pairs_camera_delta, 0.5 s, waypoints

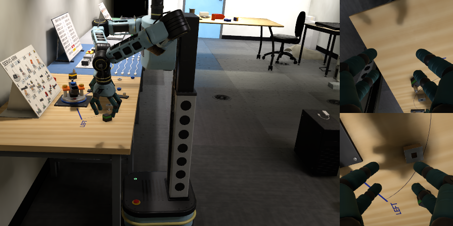R -348 -103 1782, -8 95 30, 97 14 -19, 47, tips 19 -32 131, 19 32 131, -19 32 131, -19 -31 131. L -260 -9 1432, -2 85 53, -97 -14 20, 54, tips 19 35 131, 19 -35 131, -19 -35 131, -19 35 131. Base. Camera 674, 6 -93 -37

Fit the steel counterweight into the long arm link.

R: position x=+35 y=+30 z=-6 rotation rx=+0.3 ry=-12.4 rz=-5.3 grip=+1 thumb thumb_x=+0 thumb_y=-1 thumb_z=-1 index index_x=+0 index_y=+0 index_z=+0 middle middle_x=+0 middle_y=+0 middle_z=+0 ring ring_x=+0 ring_y=+0 ring_z=+0 | L: position x=+0 y=+0 z=+0 grip=+1 thumb thumb_x=+0 thumb_y=-1 thumb_z=+0 index index_x=+0 index_y=+0 index_z=+0 middle middle_x=+0 middle_y=+0 middle_z=+0 ring ring_x=+0 ring_y=+0 ring_z=+0
